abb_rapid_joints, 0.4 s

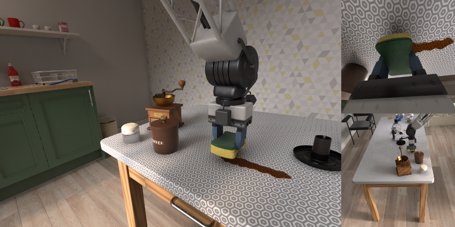R joints -37 30 19 88 0 44 -8, 754 555 51, 0 0 -100, 71 -70 0, 49. Camera 591 157 249, 3 96 -27, 100 -5 -6
MoveAbsJ [-37.1,29.7,18.6,87.8,-0.2,43.8,-8.0], vmax, fine, tool0;
g_MoveTo 48.9;

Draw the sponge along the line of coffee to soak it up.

MoveAbsJ [-37.3,30.3,19.7,88.3,-0.2,41.6,-6.3], vmax, fine, tool0;
g_MoveTo 47.3;
